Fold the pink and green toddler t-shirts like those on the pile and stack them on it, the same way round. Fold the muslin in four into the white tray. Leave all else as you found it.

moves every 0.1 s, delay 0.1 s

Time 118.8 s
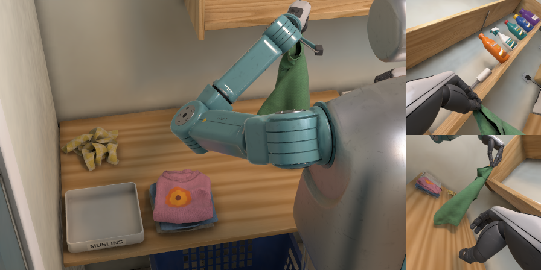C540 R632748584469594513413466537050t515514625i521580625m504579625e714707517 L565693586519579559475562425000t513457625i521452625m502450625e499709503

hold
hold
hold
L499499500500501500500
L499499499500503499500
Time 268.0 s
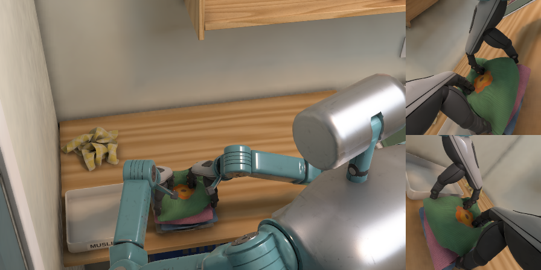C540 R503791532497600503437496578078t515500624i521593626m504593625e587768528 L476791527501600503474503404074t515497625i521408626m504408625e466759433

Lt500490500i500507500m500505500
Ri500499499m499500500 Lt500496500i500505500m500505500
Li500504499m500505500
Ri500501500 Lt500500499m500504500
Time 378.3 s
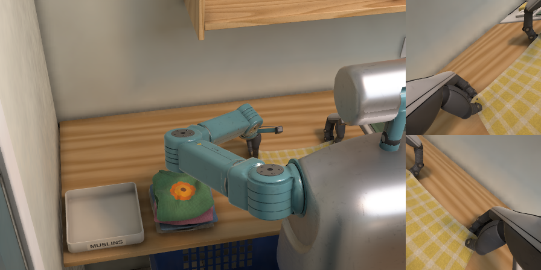C540 R605806604489598484465511593014t515533624i522562626m504563625e677757545 L543806591516598490506489401011t515465624i521437625m504440625e491738517

R499500500506501499500t500496500i499504500 L501500500505500503500t500506500i500497500m500494500
R499500499506500499500i500499500 L500500500505500504500m500499500
R499500500506501499500t500502500i500499500 L500500501504499503500i500501500
R499500501505502499500m500499500e501500500 L500500501504498503500
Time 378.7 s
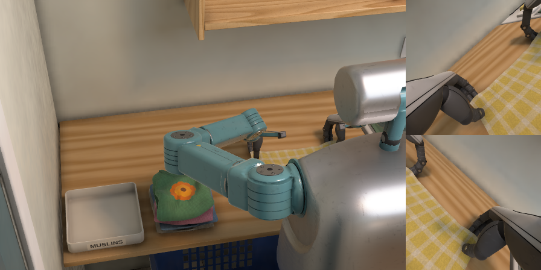C540 R605806604491599493466503594028t515525624i521568625m504568625e678759543 L543806591510599497507497400027t516474624i521432625m504432625e490739516

R499500503504502499500 L500500503504497502500
R499500505504502499500 L500500504503498502500
R499500505504502499500 L500500505503498503500
R499500506504502499500 L499500506503498503500
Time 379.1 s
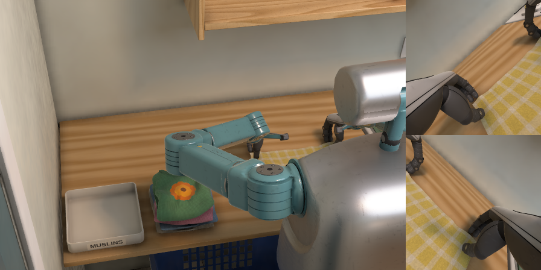C540 R604806606493600500469498595026t515526624i521567625m504567625e678759543 L543806593507600503510502401027t516474624i521432625m504433625e491740516

R498500507503502499500 L499500507503498502500
R498500509502501500500 L498500509502499501500
R498500511502500500500 L498500511502500500500
R498499512 L498499512
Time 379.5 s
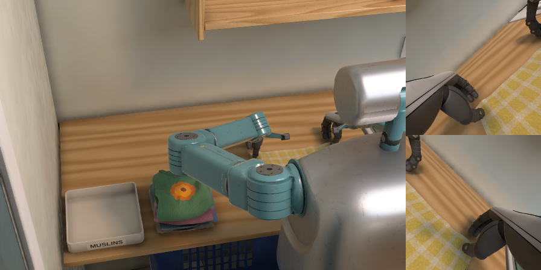C540 R604806609493600504471494596026t515526624i521567625m504567625e676759544 L542806596504600506512506401027t516474624i521432625m504433625e493741518

R498493508 L498495508e503494505
R499486502 L499490503
R501483497499497499500 L501486499499499500500
R502485494498494498500 L501485496498499501500
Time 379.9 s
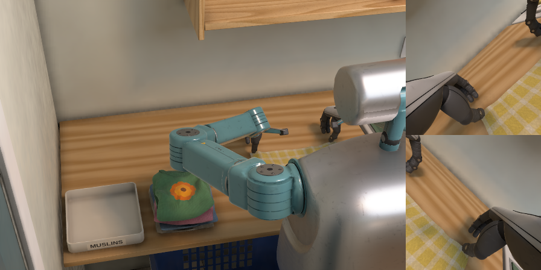C540 R603802612493600505470494595026t515526624i521567625m504567625e674758545 L542803599505600507512507401027t516474624i521432625m504433625e493739519

R503489489498492497500 L503486490497498502500
R503491484499490497500 L505489485497496502500
R505494480499489497500 L507492479497495502500
R505496479498488497500 L507495476497495502500
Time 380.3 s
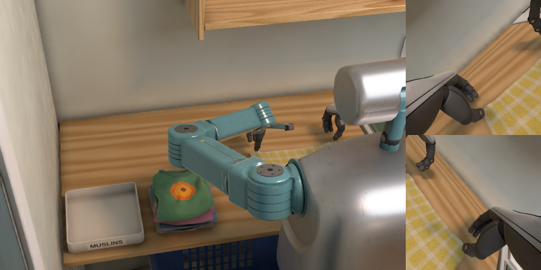C540 R604797606497600502458497591026t515526624i521567625m504567625e678755546 L543798594502600503516503401027t516474624i521432625m504433625e493736519

R504499478498488498500 L507497477497496502500
R504500479499489499500 L507500478498496501500e499499500
R504502479500489499500 L507502479499495500500e499500499
R504503479500489500500 L506503480499495500500
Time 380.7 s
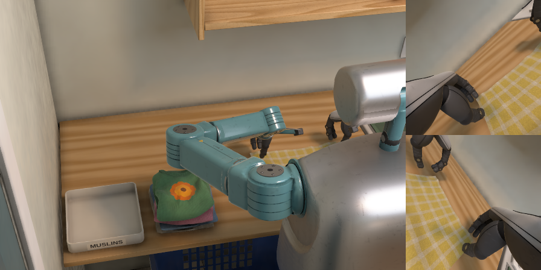C540 R606797597500600500443499582026t515526624i521567625m504567625e685754544 L546797584500600501523501403027t516474624i521432625m504433625e492736519

R504504483499491500500 L505504484499497500500
R503504488499493500500 L504504489500498500500
R501502494 L502503495
hold
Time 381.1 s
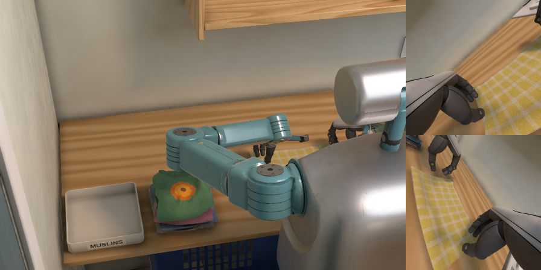C540 R608798590500600500433500575026t515526624i521567625m504567625e690753541 L548798578500600500527500404027t516474624i521432625m504433625e491737518

L500500500
hold
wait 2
R500506500 L500506500
R500513500 L500513500
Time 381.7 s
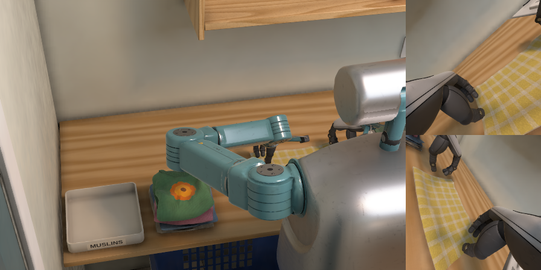C540 R608798590500600500433500575026t515526624i521567625m504567625e690753541 L548798578500600500527500404027t516474624i521432625m504433625e491738518

R500517500 L500517499
R500516500e500503498 L500516500
R500513500 L500513500
R500509500 L499510500
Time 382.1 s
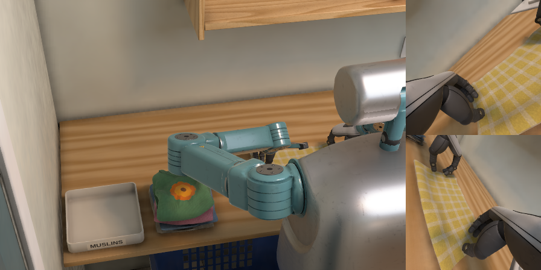C540 R608805590500600500433500575026t515526624i521567625m504567625e690755540 L548805578500600500527500404027t516474624i521432625m504433625e492741517

R500506500 L499506500
R500503500 L500503500
R500501499 L500501500t500498500i500502500
R500501498500501500500 L499501501500501500500t500494499i500504499m500502500
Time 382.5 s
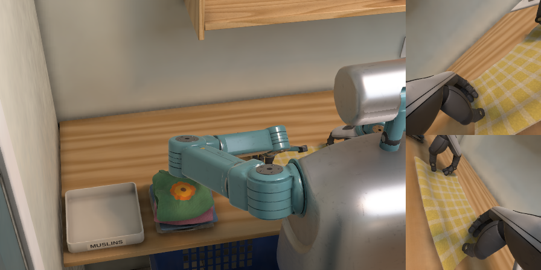C540 R608807590500600500433500575026t515526624i521567625m504567625e689756539 L548807578500600500527500404026t515474624i521433625m504433625e493742517

R500501496500503500500 L498501502500503500500t501490498i500507498m500503499
R499501494500504500500 L497501502500504500500t500492498
R498501492500505500500t500499501 L497501503500505500500t500497500i500502500m500501500
R498501490500507500500 L496500505500507500500t499502501i500499501
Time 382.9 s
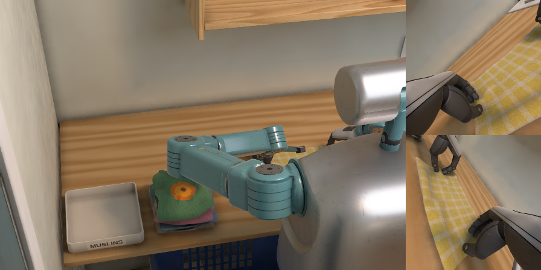C540 R608807588500600500437500577025t515527624i521567625m504567625e689757539 L547807578500600500523500403013t516465622i521439624m504436624e492742516

R497502488500508500500 L496500506500508500500t500503501i500498501
R496502487500509500500 L495500507500509500500m500500501e495492499
R496501485500510500500t501498500 L495500507500510500500t500502501
R495502484500511500500 L495501508500511500500
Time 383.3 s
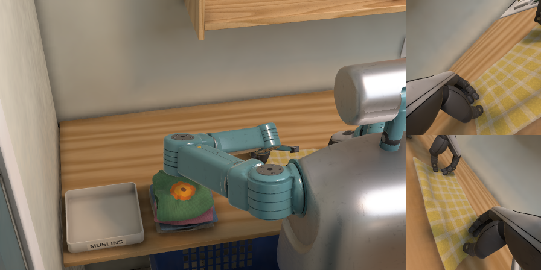C540 R607807583500600500447500584025t514528624i521567625m504567625e689760537 L545807581500600500511500401016t516468623i521438624m504436625e490740515

R494502482500512500500t502497500 L495501508500511500500
R493501482500512500500 L495501509500512500500t499501500
R493502481500513500500 L496501509500513500500
R492501481500513500500 L497501509500513500500
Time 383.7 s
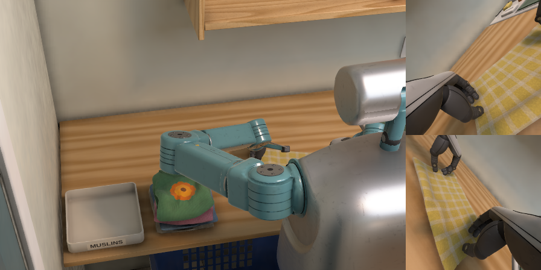C540 R604807576500600500462500592026t515526624i521567625m504567625e685764535 L544807584500600500493500400018t516470624i521437625m504437625e488738515

R491501481500513500500 L497501509500513500500
R490501481500513500500t501498501 L498501508500513500500
R490501481500513500500e479512498 L498501508500512500500
R490501482500513499500 L499501508500512500500i500499501
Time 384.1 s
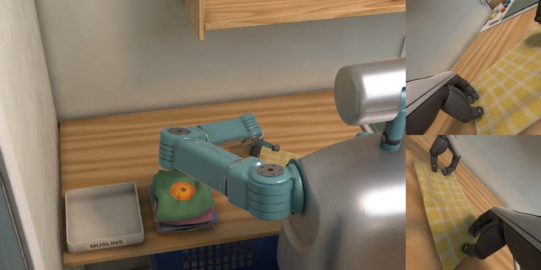C540 R601807568499600500480500598026t515526624i521567625m504567625e679770532 L543807588500600500474500403018t515470624i521437625m504437625e487735515

R489502484500512499500 L500501508500512500500
R489502485500512500500 L501501507500511500500e504493505
R490502486500511500500 L501501506500510500500e505492506
R490502487499510500500 L501501505500510500500
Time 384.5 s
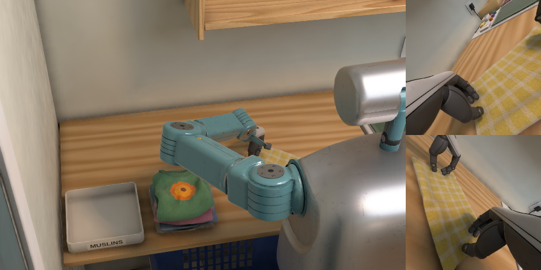C540 R596807562500600501498499600026t515526625i521567625m504567625e670775531 L543807591500600500458500409018t515470624i521438625m504437625e489732517

R491502489500508500500 L501501504500509500500
R492502490500507500500 L501501504500507500500
R494502492500506500500 L501501503499506500500
R495502494500505499500 L501501503500505500500
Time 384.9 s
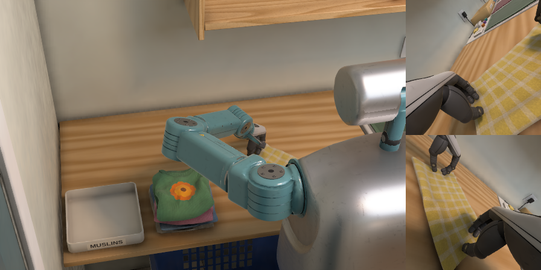C540 R593807557499600500510500600026t515526625i521567625m504567625e662778529 L543807593500600500448500415018t515470624i521438625m504437625e490731519

R496502496500503499500t500499500 L501501502500503500500
R497502497500502500500 L501501501
hold
R500501499t501498500 L501501500500501500500
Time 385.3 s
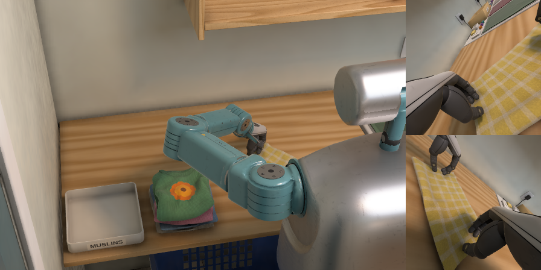C540 R592807556500600500514500599025t515527624i521567625m504567625e659779528 L543807593500600500444500417018t515470624i521438625m504437625e491731520

R500498500 L500498500
R499494500 L500494500
R498487500t500499500e487514479 L500487500
R499483500t500501500e475527452 L500483500t500504500i500496500m500496500
